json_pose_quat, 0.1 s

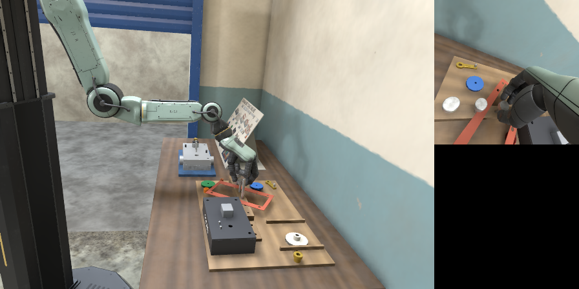R 635 183 889, 0 0 -100, 99 -13 0, 24, tips 20 35 149, 30 77 150, 8 78 150, -14 48 79. Base. Camera 748 -782 1343, -20 92 -32, 97 23 7
{"arm": {"position": [0.635, 0.183, 0.889], "rotation": [0.000, -0.750, -0.661, -0.002], "gripper": 0.024, "thumb": [0.020, 0.035, 0.149], "index": [0.030, 0.077, 0.150], "middle": [0.008, 0.078, 0.150], "ring": [-0.014, 0.048, 0.079]}, "base": [0.000, 0.000, 0.000]}

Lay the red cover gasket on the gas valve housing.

{"arm": {"gripper": 0.014, "thumb": [0.020, 0.040, 0.149], "index": [0.030, 0.071, 0.150], "middle": [0.008, 0.072, 0.150]}}
